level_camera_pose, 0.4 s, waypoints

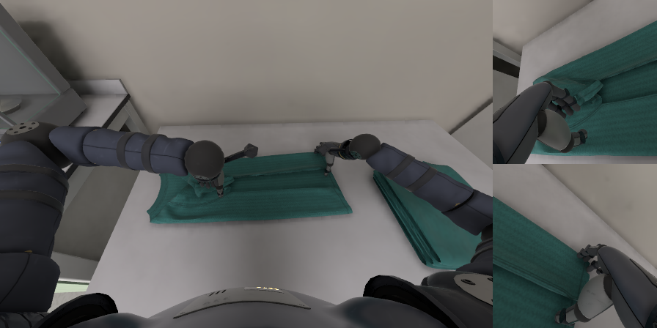R 312 530 424, 0 100 -3, -5 3 100, 96, tips 15 -5 124, 21 112 120, 5 113 120, -12 97 122, -27 95 107. L -88 449 260, 8 98 -19, 38 -21 -90, 33, tips 15 -23 124, 21 -70 125, 4 -71 125, -13 -71 122, -27 -73 109. Base. Head -3 52. Camera 548, 0 78 62, 100 0 0
R578632356500600497495503600096t500500500i500500500m500500500r500500500l500500500 L478612315508598481538479410033t500500500i500500500m500500500r500500500l500500500 B500500500 E500500

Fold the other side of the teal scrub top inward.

R578633355500600497495503600086t500501500i500485505m499484505r500501500l500502499 Lt500501500m500499500r500501500l500501500 E499500
